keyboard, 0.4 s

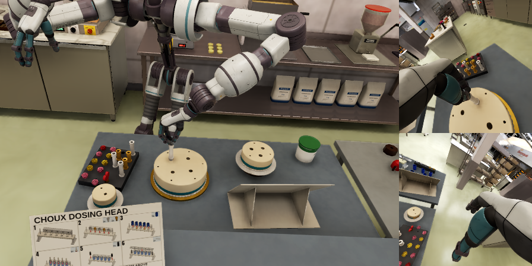R -533 468 1014, 0 100 0, -35 0 -94, 119, tips 21 -14 152, 30 130 154, 6 130 155. L -59 816 1009, 0 100 0, 100 0 8, 0, tips 21 -48 154, 30 -66 155, 6 -68 154. Base. Camera 1021, 5 61 79, 100 -8 0

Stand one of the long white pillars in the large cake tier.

L> d1 f15 s1 thumb 1 -7 -3 index -1 5 -2 middle 0 2 -1
